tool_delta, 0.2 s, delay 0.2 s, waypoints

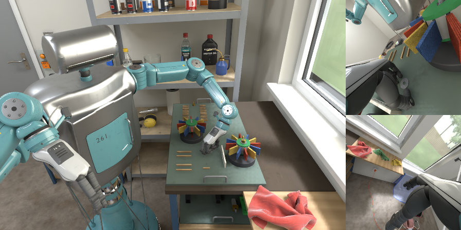R -224 403 340, 0 100 0, 81 0 -58, 96, tips 15 -12 123, 21 106 124, 4 106 125. L 141 734 836, 0 100 0, 79 0 61, 22, tips 17 -21 107, 17 -72 107, 6 -43 74. Base. Camera 1541, -3 52 85, 100 6 0

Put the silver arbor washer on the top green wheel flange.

R500501501 L500500501501500501497t500497500i500502501m499500500 B500500500
